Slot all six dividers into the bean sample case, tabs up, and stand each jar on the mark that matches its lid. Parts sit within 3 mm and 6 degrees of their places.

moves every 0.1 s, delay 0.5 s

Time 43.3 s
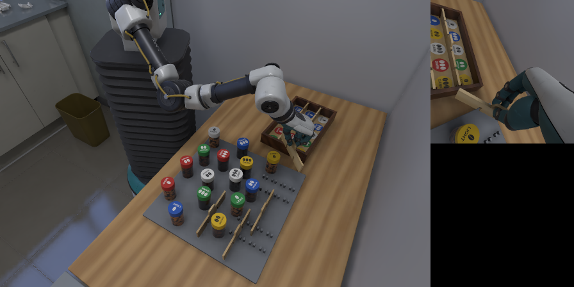C546 R558653397500600499598500520001t515539624i524554626m507555625r490542556l478542551e468630426

R513505539500482500500
R510508532500485500500
R507511523500490500500
R504511515500493500500
R501507508
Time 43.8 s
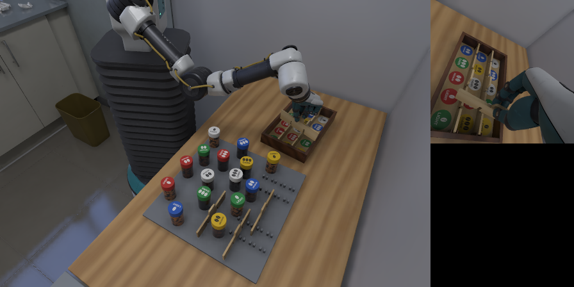C546 R569653426500600500578500563001t515539624i524554626m507555625r490542556l478542551e483628441

R500502503
R499499501
hold
hold
R498504500503502498500
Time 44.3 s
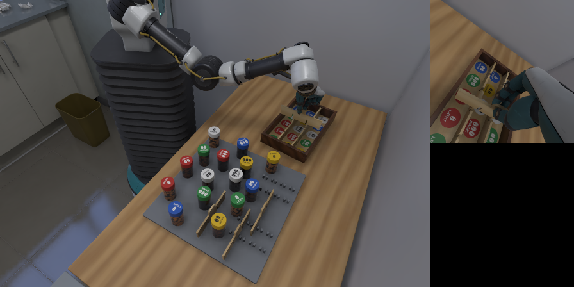C546 R574658440500600500561500579001t515539624i524554626m507555625r490542556l478542551e490625450

R498511498506504496500
R497516498505504497500
R498516499
R499515501
R499516502
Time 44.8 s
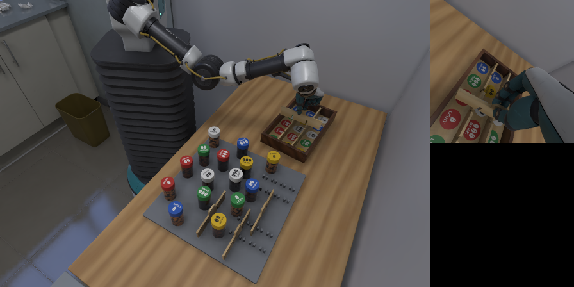C546 R574659441500600500561500579001t515539624i524554626m507555625r490542556l478542551e491625451

R499515502500500499500
R499515501
R499512501
R499510501
R499505501
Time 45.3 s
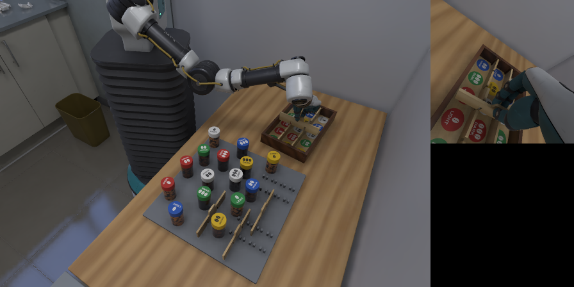C546 R574667440503600505564494577001t515539624i524554626m507555625r490542556l478542551e487629449

R499501501
hold
hold
Rt501506498i499497499m500497499
R499497501t500499500i500499500m500499500
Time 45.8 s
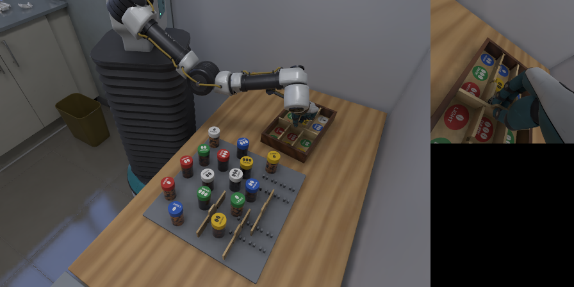C546 R574674440504600506564493577001t515539624i524554626m507555625r490542556l478542551e487630449

Rt500498500i500502500m500502500
R499495501t500496500i500504500m500504500
R498487501t500495500i501509500m500507500r500499502l500499501
R497477499500502500500t500496500i500506500m500505500r501497503l501497503
R494469490500507500500t500498500m500502500r500499506l500499504
R488469479499514501500i499500500r500499504l500499503
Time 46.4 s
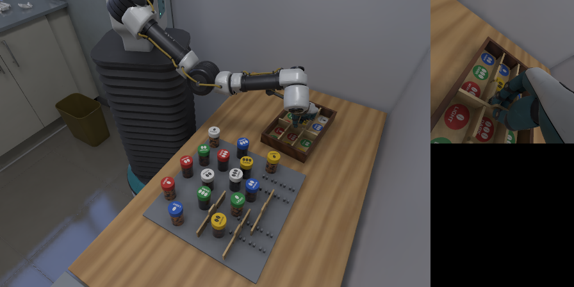C546 R574675440504600506564493577003t515537625i524554626m507555626r490542556l478542551e487630449

R481475464499520501500r500500503l501499506
R476483453499523501500r500500502
R472490444500525501500r500500502
R471495441500527501500r500500502
R471497440499527501500r500500502
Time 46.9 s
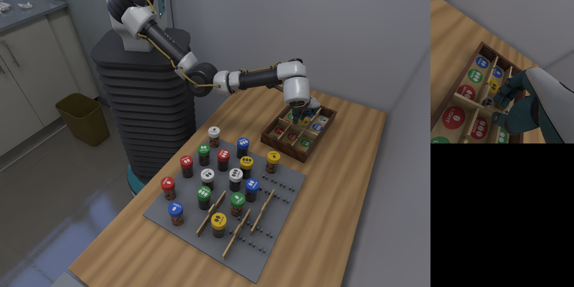C546 R573666437504600505568493573014t515533625i524562626m507561626r490540560l478540554e485631448

R470498440499528501500r500500502
R470498440499527501500r500500502
R470498440500527501500
R471498440500527501500
R471498441499527501500
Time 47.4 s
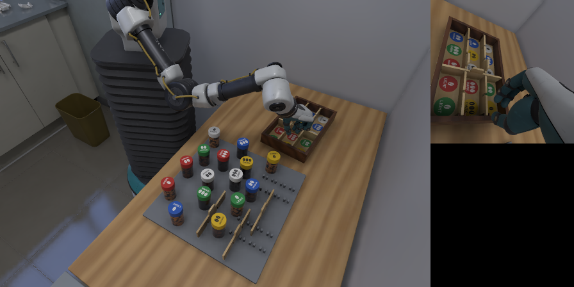C546 R561661413504600502592495540014t515532625i524561626m507561626r490540564l479539559e470635433

R473499445499525501500
R475499450499523501500
R478499456500521501500
R480500461500518501500
R483502466500515501500
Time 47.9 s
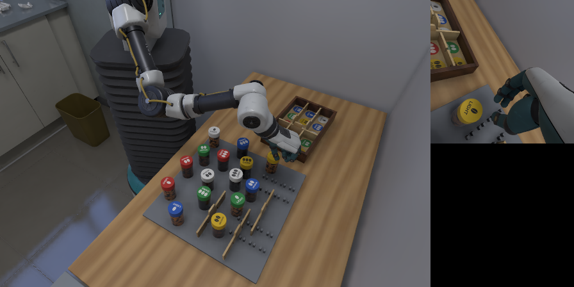C546 R546661383503600501600497496014t515532625i524561626m507561626r490540566l479539559e453631418

R485503472500513501500
R489504480500510501500
R492505486499508500500
R496504493499505500500
hold
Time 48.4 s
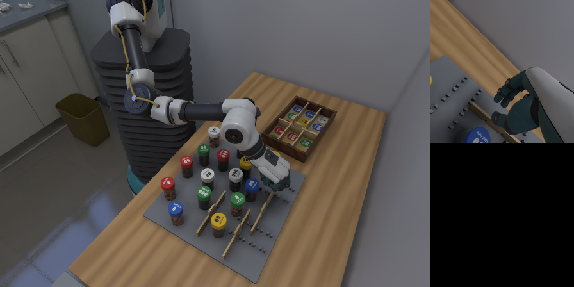C546 R535661360501600500592499461014t515532625i524561626m507561626r490540566l479539559e445626412

R499498501
hold
hold
R499506502
R499515501
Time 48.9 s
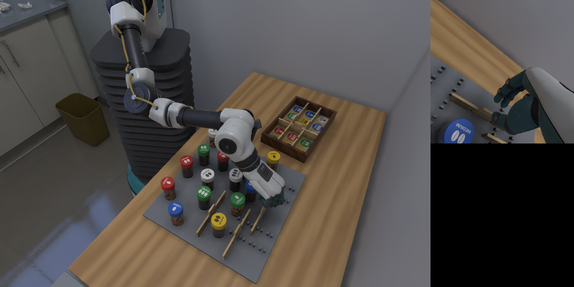C546 R532664351500600500586500448014t515532625i524561626m507561626r490540566l479539559e445625411

R499521501500501500500
R499519501
R499515501
R499511502
R499506501
hold
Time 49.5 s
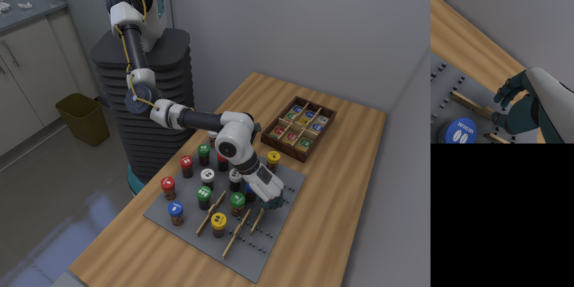C546 R531668351500600500586500448014t515532625i524561626m507561626r490540566l479539559e446626412

hold
hold
Rt500506500i500493500m500494500
R499498502
Rt500506500i500493500m500494500
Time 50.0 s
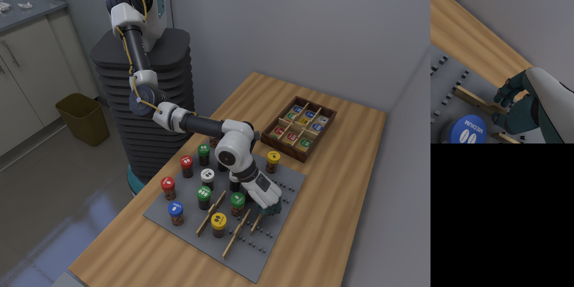C546 R532675351500600500585500448014t515532625i524561626m507561626r490540566l479539559e447628414

Rt500506499i500494499m500494499
Rt500503499i500497499m499498499
Rt501508497i499496498m499497498r500500499l500501499
R499499501t501512495i498495497m499496497r500500497l500500497
R499497501t502513495m500495497l501500497
R499486502i499494498m500494497r500500497l501500497
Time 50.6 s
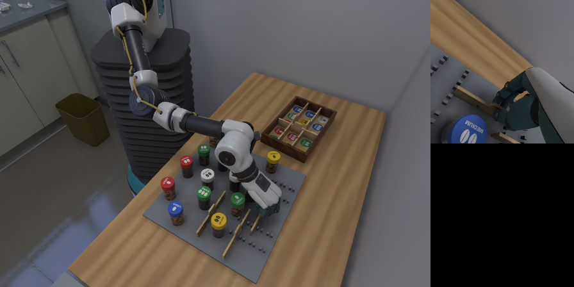C546 R532675351500600500585500448003t515537625i524555626m507555626r490540566l479539559e447629414

R500474503500499500500t502511497r500500497l501501497
R502462508500497500500t501511497i499493498
R506456515500494500500r500500497l500500498
R513455529500488500500r500501497l500500498
R520460542500483500500
